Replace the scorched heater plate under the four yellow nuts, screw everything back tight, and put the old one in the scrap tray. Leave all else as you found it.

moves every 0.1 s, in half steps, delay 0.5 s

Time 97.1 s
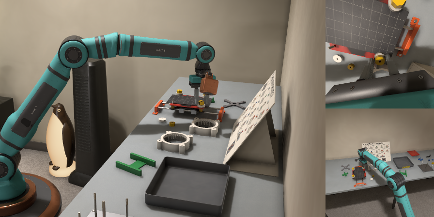C521 R543652672500600500599500511034

R497498500500528500486
hold
hold
hold
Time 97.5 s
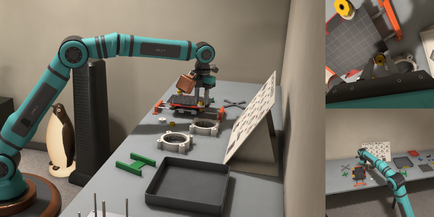C521 R543652672500600500577500436034

R497496500500500500494
hold
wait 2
R497496500500454500500
R497496500500406500500
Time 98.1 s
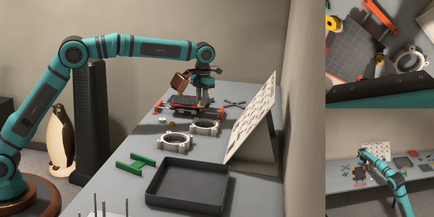C521 R543652672500600500562500422024

R497496500500368500500
R497496500500360500500
R497496500500360500500
R497496500500360500500
R497496500500360500500
R499496501499360499500
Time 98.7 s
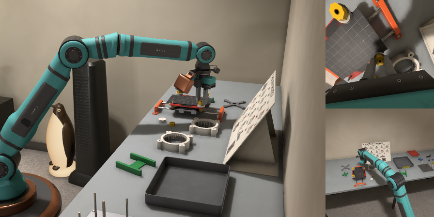C521 R543652672500600500583500445024

R499496501499360499500
R499496501499360499500
R500496500500360500500
R500496500500358500500
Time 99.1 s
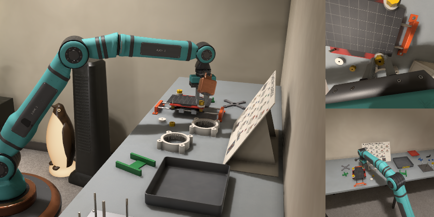C521 R543652672500600500597500524024

R500496500500358500500
R500496500501358499500
R499496501501360499500
R499496501501360499500
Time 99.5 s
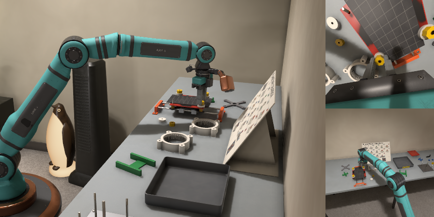C521 R543652672500600500548500588024

R499496501501360499500
R499496501501360499500
R499496501501360499500
R499496501501360499500
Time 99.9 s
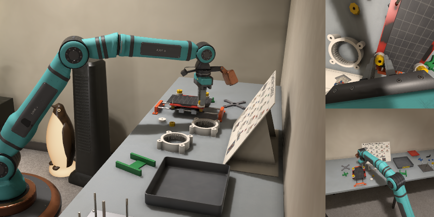C521 R543652672500600500467500594024

R499496501500360500500
R499496501500358500500
R499496501500358500500
R499496501500358500500
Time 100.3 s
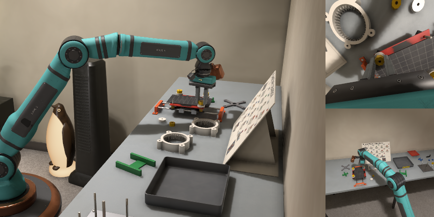C521 R543652672500600500408500539024

R499496501500360500500
R499496501500366500500
R499496501500396500500
R499496501500432500500
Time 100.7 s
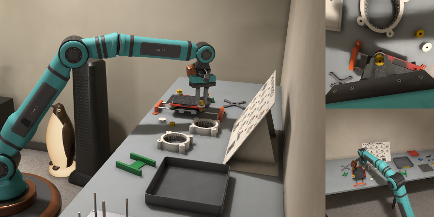C521 R543652672500600500409500458024

R499496501500466500500
R499496501500486500510
hold
hold
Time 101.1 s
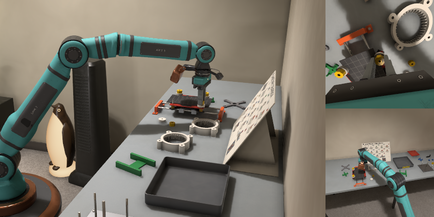C521 R543652672500600500468500405024

hold
R497496500500508500500
R497496500500546500500
R497496500500588500500
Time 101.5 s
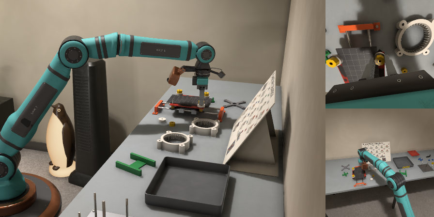C521 R543652672500600500490500401034

R497498500500622500500
R497498500500634500500
R497498500500636500500
R497498500501636499500
R499498499501636499500
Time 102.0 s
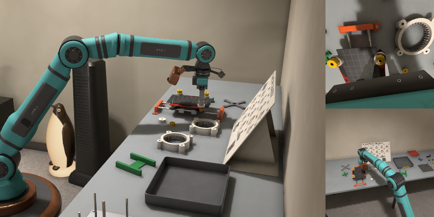C521 R543652672500600500484500401034

R499496499501636499500
R499496499500636500500
R499496501500636500500
R497498500500636500500
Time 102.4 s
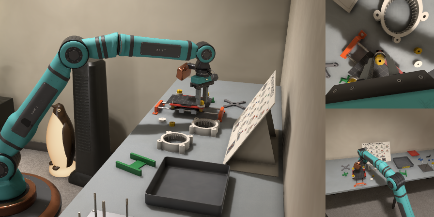C521 R543652672500600500421500439034

R497498500500636497500
R497498500499636499500
R497496500499636499500
R499496501500636500500
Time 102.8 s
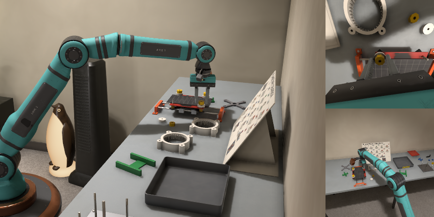C521 R543652672500600500401500514034

R499496501500636500500
R497496500500636500500
R497498500499636499500
R497498500499636499500
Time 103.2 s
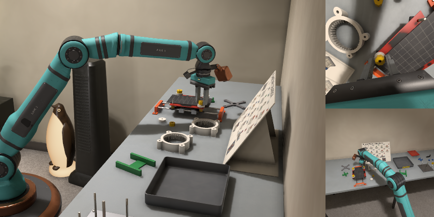C521 R543652671500600500442500581034

R499498501499636499500
R499496501500636500500
R499498501500636500500
R497496500500636500500
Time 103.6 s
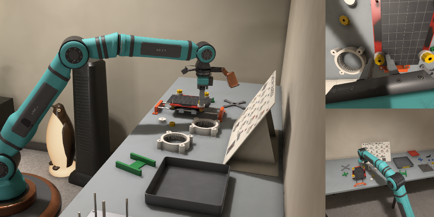C521 R543652672499600500518500598034

R497498500500636500500
R497496500500636500500
R499498501501636501500
R500496500501636501500
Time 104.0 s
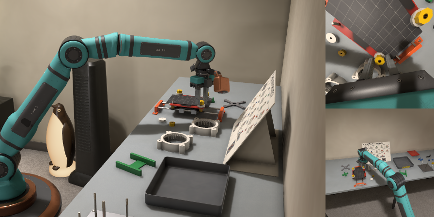C521 R543652672500600500584500555034

R500498500501604501500
R499498499499560501486
hold
R497496500500504500500
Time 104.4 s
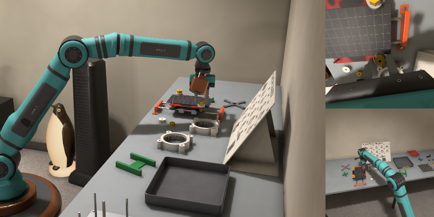C521 R543652672500600500598500478034

hold
R497496500500500500494
hold
hold
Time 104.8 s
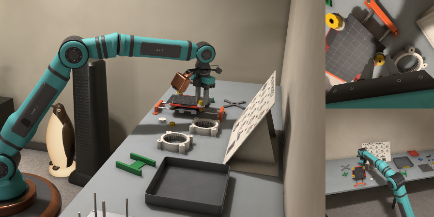C521 R543652672500600500564500423025

R497496500500454500500
R497496500500408500500
R497496500500372500500
R497496500500364500500
R497496500500362500500
R497496500500362500500
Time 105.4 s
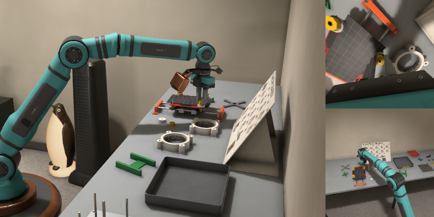C521 R543652672500600500563500422024

R499496499500362500500
R499496499500362500500
R499496499500362500500
R500496500500362500500
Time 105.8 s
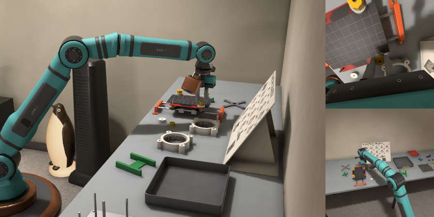C521 R543652672500600500596500472024

R500496500499362499500
R500496500499362499500
R500496500500360500500
R500496500500360500500
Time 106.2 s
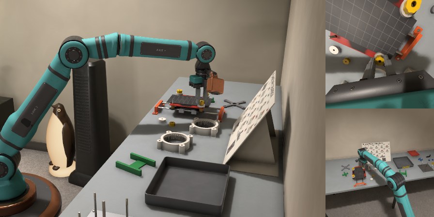C521 R543652672500600500586500551024

R500496500501362499500
R500496500501362499500
R499496501501362499500
R499496501501362499500
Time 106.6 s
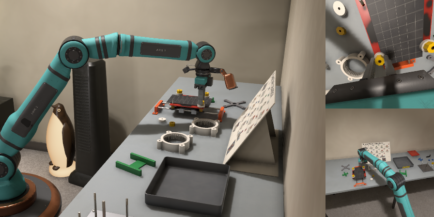C521 R543652672499600500522500598024

R499496501501362499500
R499496501501362499500
R499496501501362499500
R499496501500362500500
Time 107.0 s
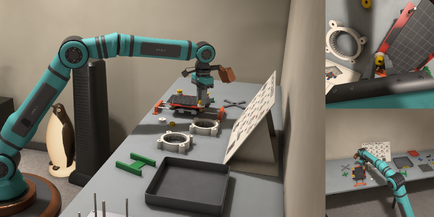C521 R543652671500600499444500583024

R499496501500362500500
R499496501500360500500
R499496501501362501500
R499496501501362501500
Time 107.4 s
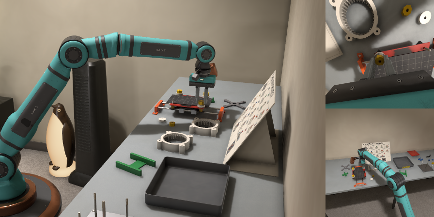C521 R543652671500600500401500515024

R499496501500384500500
R497496503500416500500
R497496503500454500500
R496496502500480500510
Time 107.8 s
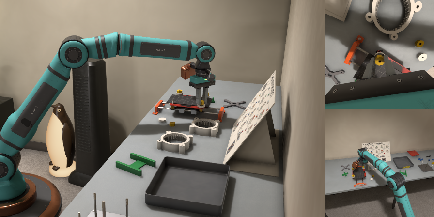C521 R543652671500600500421500438024

hold
R497496500
R500498500500528500500
R500498500500572500500
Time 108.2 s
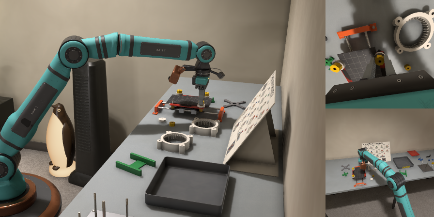C521 R543651672500600500480500402024

R497498500500612500500
R497496500500632500500
R497496500500636500500
R499496499500636500500
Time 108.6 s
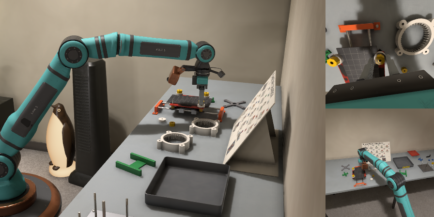C521 R543651672500600500489500401034

R497498500501636499500
R497498500501636499500
R497498500501636499500
R497496500500636500500
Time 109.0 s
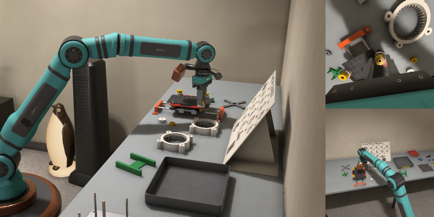C521 R543651672500600500441500419034

R500498500500636500500
R499496501499636499500
R499498501499636499500
R497496500499636499500
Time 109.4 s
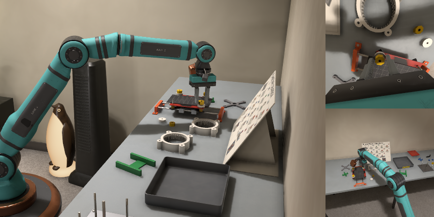C521 R543651672500600500401500486034

R497496500501636499500
R497496500501636499500
R497498500500636500500
R497498500499636501500
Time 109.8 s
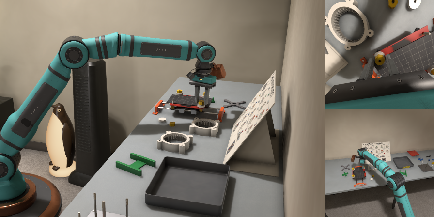C521 R543651672500600500422500562034

R497498500499636501500
R499496501499636499500
R497496500499636499500
R499496501499636499500
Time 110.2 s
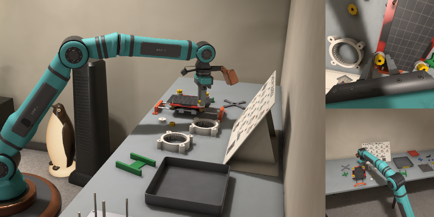C521 R543651672500600500490500600034

R497498500500636500500
R500498500500636500500
R497498500501636501500
R500498500501636501500
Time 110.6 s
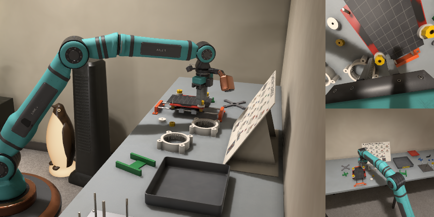C521 R543651672500600500565500576034

R497498500501636501500
R499496501499620501500
R497496500499578501500
R499496501500536500486
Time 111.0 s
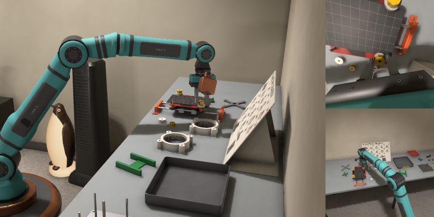C521 R543651672500600500600500506034

hold
hold
hold
R497498500500500500494
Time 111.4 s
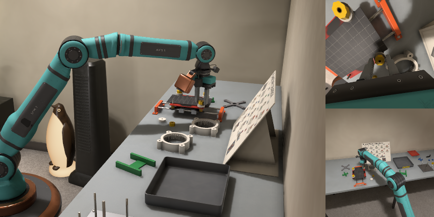C521 R543651672500600500574500433034

hold
hold
R497498500500454500500
R497496500500408500500
R497496500500372500500
